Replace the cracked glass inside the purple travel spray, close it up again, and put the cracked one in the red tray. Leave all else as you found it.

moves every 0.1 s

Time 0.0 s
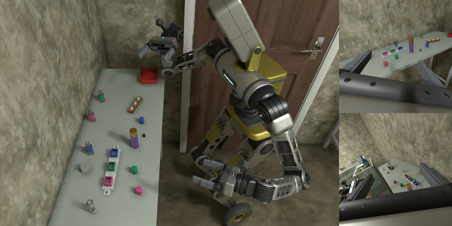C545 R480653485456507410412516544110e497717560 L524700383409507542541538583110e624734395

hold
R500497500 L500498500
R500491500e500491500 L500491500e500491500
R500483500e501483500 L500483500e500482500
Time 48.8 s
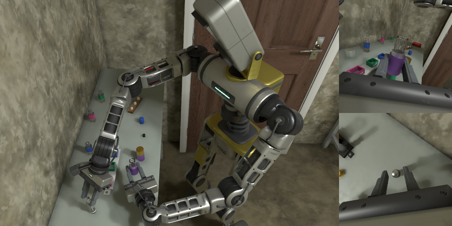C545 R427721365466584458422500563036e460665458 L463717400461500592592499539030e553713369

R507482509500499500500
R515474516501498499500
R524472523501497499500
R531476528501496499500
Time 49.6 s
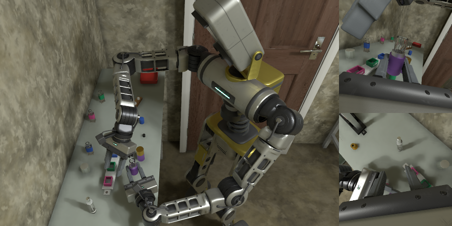C545 R450704386472586457416499554046e452656481 L463717400461500592592499539030e553713369

R539486531502495498500
R533490526502496499500
R525497518501496499500
R514506508501497499500
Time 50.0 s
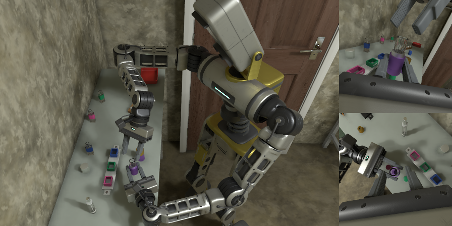C545 R464700397476587457413500549046e452653489 L463717400461500592592499539030e553714369

R504515499501498499500
R499519493
R496517492
R497512494
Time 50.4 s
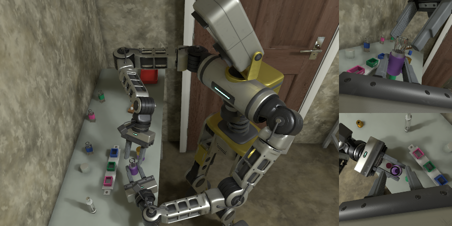C545 R464706396477587457412500547046e452656487 L463717400461500592592499539030e553714369

hold
R500501499
R500500500500500500472
hold
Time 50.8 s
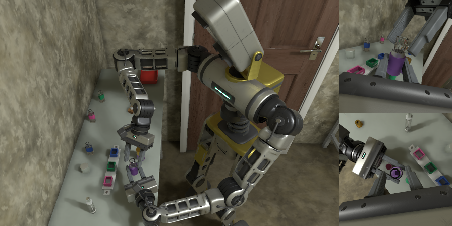C545 R464708395477587457412500547035e452657486 L463717400461500592592499539030e553714369

hold
hold
R500498500
R500487500
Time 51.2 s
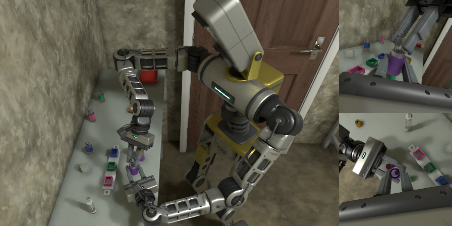C545 R464707395477588457412500547021e452657486 L463717400461500592592499539030e553714369

R500475500
R500473500
R500478500
R500488500e501489499
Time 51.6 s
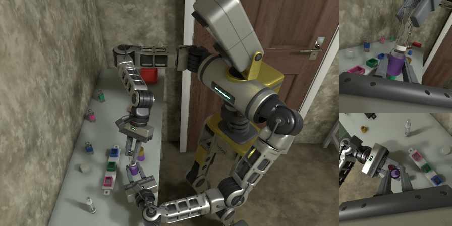C545 R464697395477587457412500547021e452652486 L463717400461500592592499539030e553714369

Re500495501
hold
hold
R498490502500503500500
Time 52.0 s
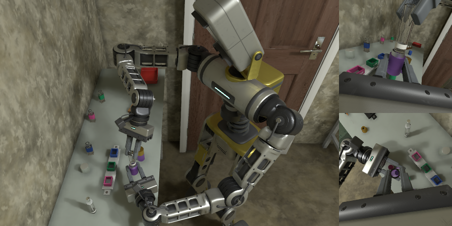C545 R464696395477588457412500548021e452651486 L463717400461500592592499539030e553713369

R495483506500506500500
R489489514500508500500
R483500523500509500500
R476509531500511500500
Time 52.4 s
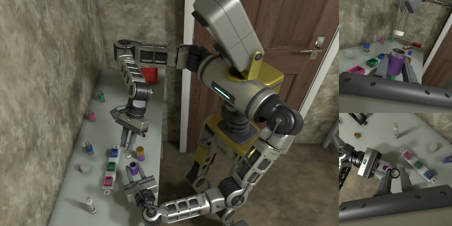C545 R458693403472587460419500558021e452649492 L463717400461500592592499539030e553713369

R471515537500512500500
R470518540500513500500
R469519541501513500500e507508539
R469518541501513500500e509506536
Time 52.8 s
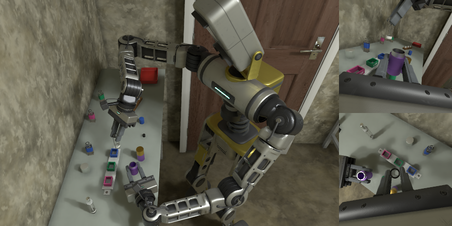C545 R444701420465588467432500573021e454653508 L463717400461500592592499539030e553713369

R469518541500514500500e511506535
R469518542500514500500e512507533
R470518541500513500500e513507529
R472518537500512500500e512505524
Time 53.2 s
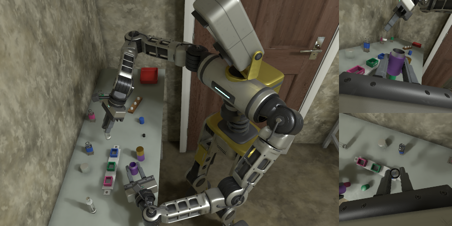C545 R431709438459588475448501586021e459656523 L463717400461500592592499539030e553713369

R476520532500511500500
R485527522501510500500
R492532512501509501500
R497531504
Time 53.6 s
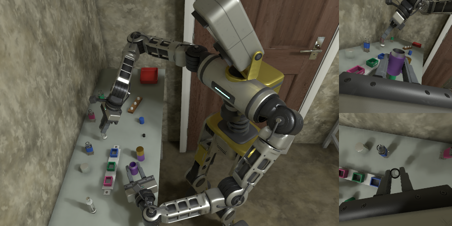C545 R424721447456588481461500592021e462660527 L463717400461500592592499539030e553713369

R499527501500501500500
R500519500
R500511499
R500504499
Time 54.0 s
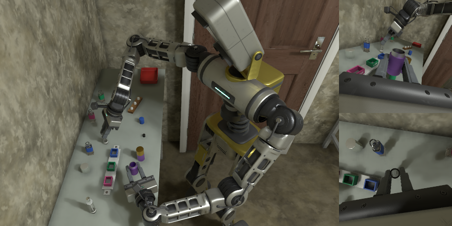C545 R424728446456588481461500592021e461662526 L463717400461500592592499539030e553713369

R500501500
hold
hold
R500501501500500500525
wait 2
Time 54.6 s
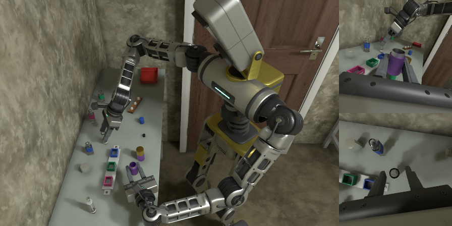C545 R424729447456588481461500592046e461663526 L463717400461500592592499539030e553713369

R500499499
R503493500
R509482503
R513474502500498500500
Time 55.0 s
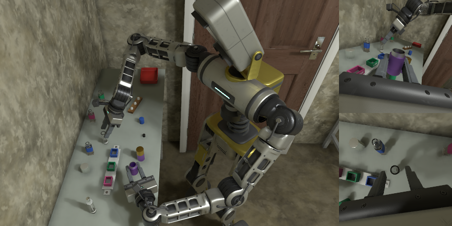C545 R427724447456588481461500592046e462662527 L463717400461500592592499539030e553713369

R514472497500495501500
R512477485499493501500
R507485470499492500500e489495482
R504492458500492500500e482495466
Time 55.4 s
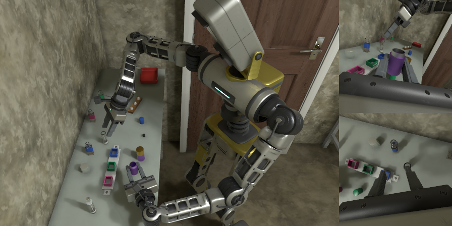C545 R431715438457587475451501587046e461659525 L463717400461500592592500539030e553713369

R502496450500491501500
R501497447499491501500
R501498446499491501500
R501498446499491501500
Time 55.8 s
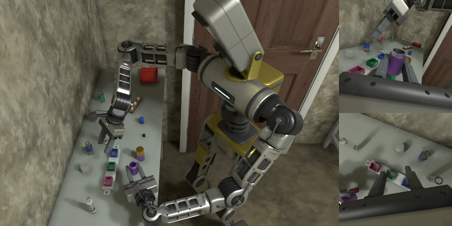C545 R432714415460586469439500579046e454659506 L463717400461500592592499539030e553713369

R501497446499491501500
R501497446499491501500e496497455
R501497446499491502500
R501497448499491502500
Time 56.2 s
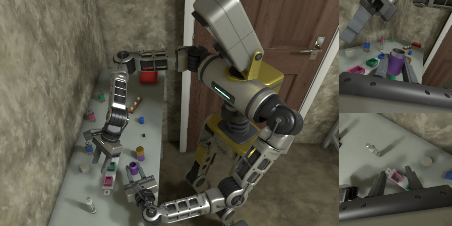C545 R433712391463585463429500570046e452659485 L463717400461500592592499539030e553713369

R501497452498491501500
R501498459498493500500
R501498469499495500500
R500498480499497501500
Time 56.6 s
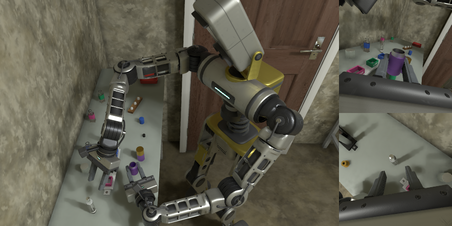C545 R433711374467585458422501563046e455660470 L463717400461500592592499539030e553713369

R500499492
R500500499500499500500
hold
hold
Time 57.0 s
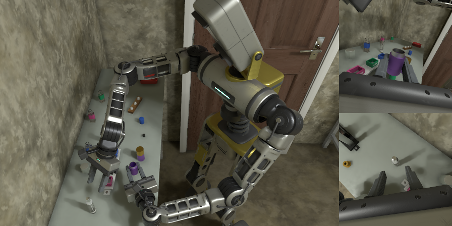C545 R433711373467584458422500562046e455660468 L463717400461500592592499539030e553713369

hold
R496509496
R492518491
R491522489
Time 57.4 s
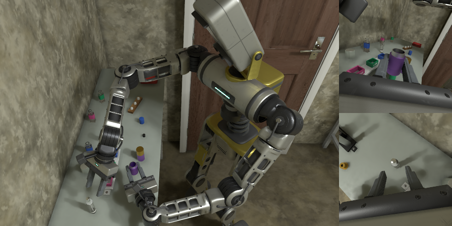C545 R432715371467585458422500562046e456662466 L463717400461500592592499539030e553713369

R491521490
R492521490
R492520490
R494517491
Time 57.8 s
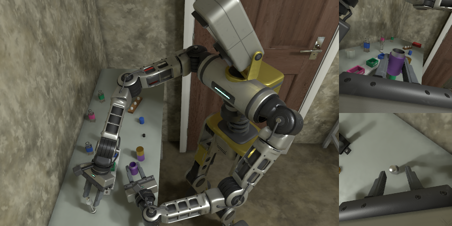C545 R427726366467585458422500562046e459667460 L463717400461500592592499539030e553713369

R495513493
R497508497
hold
hold
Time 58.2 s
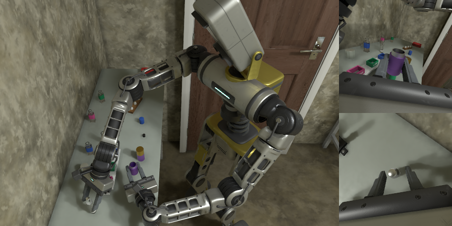C545 R426729365467584458422500562046e460669457 L463717400461500592592499539030e553713369

R500499500500500500472
hold
hold
hold
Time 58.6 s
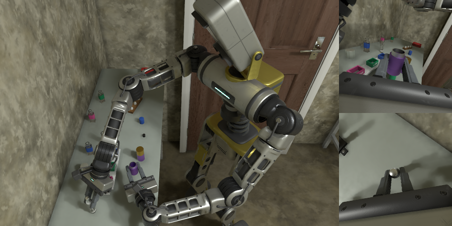C545 R426728365467585458422500562021e460669457 L463717400461500592592499539030e553713369

R500498499
R500487499
R500475500
R500473501
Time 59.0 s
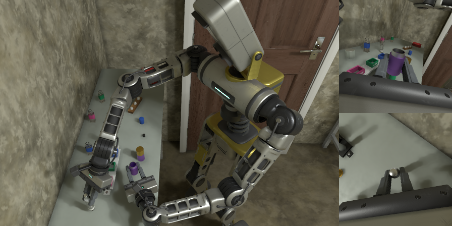C545 R426721365467584458422500562021e460667458 L463717400461500592592499539030e553713369

R500479501
R500488500
hold
hold
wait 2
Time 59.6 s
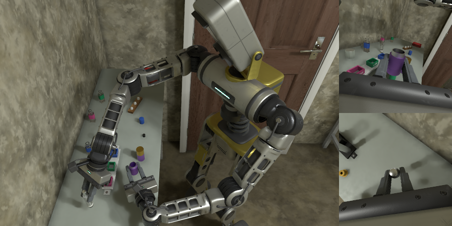C545 R426717365467585458422500562021e459664458 L463717400461500592592499539030e553713369

R503489502500499500500
R508477506500498500500
R517474513500497500500
R526478520500496500500
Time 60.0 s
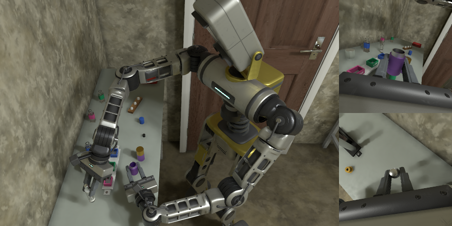C545 R430709368468584457420500560021e457660463 L463717400461500592592499539030e553713369

R533479526500496500500e490484531 Le501500500
R536478529500496500500
R538478530500495500500
R538479530501495499500
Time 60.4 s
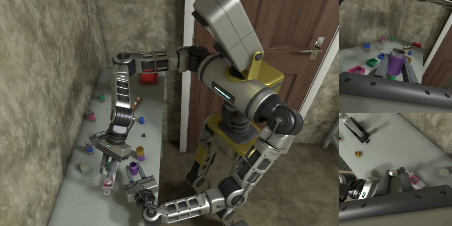C545 R446699380470584454416500555021e453654477 L463717400461500592592499539030e553713369

R537480529501496499500
R535481527500496500500
R529487523500496500500
R521494517501497499500
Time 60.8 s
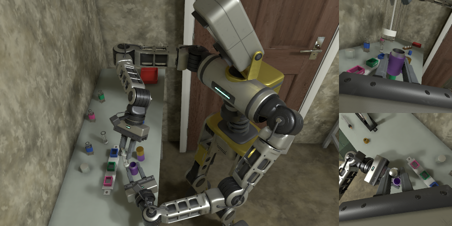C545 R460692392473584452413500549021e452650486 L463717400461500592592499539030e553713369

R513505510501498499500
R506511504500498500500
R502509501
hold
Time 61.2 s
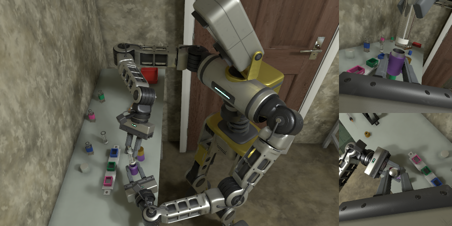C545 R464694395475584452412500547021e452652488 L463717400461500592592499539030e553713369

hold
hold
R500504500
R500509500e500501500
R500514500e500502500
